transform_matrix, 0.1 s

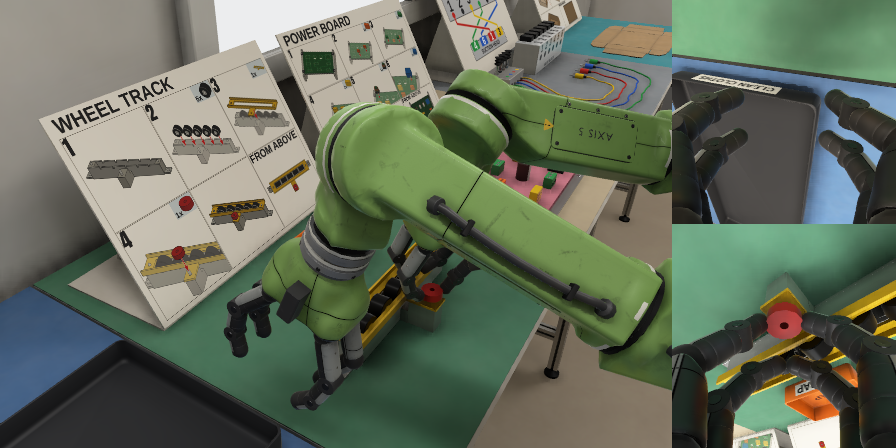R 508 -52 66, 17 -20 -97, 76 65 0, 22, tips 18 -18 147, 18 20 147, -18 9 143, -18 -6 143. L 604 184 107, 37 -1 -93, -90 23 -36, 60, tips 18 38 147, 18 -38 147, -18 -38 147, -18 38 147. Base. Camera 407 569 528, 29 -80 -52, -94 -34 0
right matrix: -0.630 0.759 0.167 0.508 0.732 0.651 -0.200 -0.052 -0.261 -0.003 -0.965 0.066; gripper: 0.022; thumb: 0.018 -0.018 0.147; index: 0.018 0.020 0.147; middle: -0.018 0.009 0.143; ring: -0.018 -0.006 0.143
left matrix: -0.219 -0.905 0.365 0.604 -0.973 0.231 -0.013 0.184 -0.072 -0.358 -0.931 0.107; gripper: 0.060; thumb: 0.018 0.038 0.147; index: 0.018 -0.038 0.147; middle: -0.018 -0.038 0.147; ring: -0.018 0.038 0.147
base: 0.000 0.000 0.000

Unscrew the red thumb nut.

right matrix: -0.909 0.341 0.242 0.513 0.329 0.940 -0.090 -0.045 -0.258 -0.002 -0.966 0.066; gripper: 0.007; thumb: 0.018 -0.007 0.143; index: 0.018 0.002 0.140; middle: -0.018 0.004 0.141; ring: -0.018 -0.001 0.141
left matrix: -0.219 -0.905 0.365 0.604 -0.973 0.231 -0.013 0.184 -0.072 -0.357 -0.931 0.106; thumb: 0.018 0.038 0.146
